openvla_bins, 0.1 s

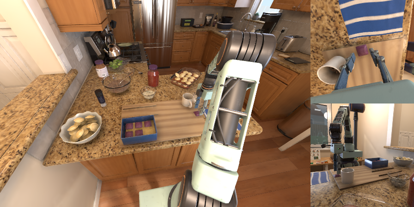R 299 38 804, 0 73 68, 25 66 -71, 56. Base. Camera 1553, 0 -73 -68

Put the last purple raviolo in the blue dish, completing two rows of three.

128 131 131 128 128 128 103 128 128 128
